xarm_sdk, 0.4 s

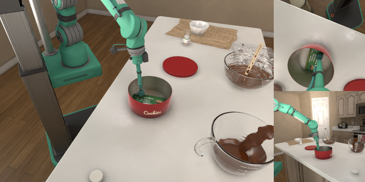R 252 -487 30, 6 -14 -99, 24 96 -12, 40. Camera -87 -1116 663, 34 68 -65, 90 -45 0
arm.set_servo_cartesian([252.2, -487.5, 30.3, -172.8, 5.0, 166.8])
arm.set_gripper_position(850)

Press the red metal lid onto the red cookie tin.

arm.set_servo_cartesian([290.5, -492.2, 89.5, -159.8, 15.7, 169.1])
